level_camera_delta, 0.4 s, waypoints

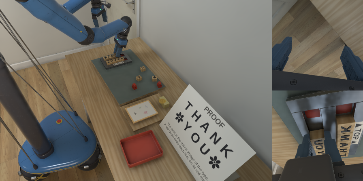R -131 764 1140, -30 95 -9, 44 6 -90, 27. L -252 657 1365, 9 100 3, -44 7 -89, 94. Camera 817, 0 70 72, 100 0 0

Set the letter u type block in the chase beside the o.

R497505501494500498473 L500500500
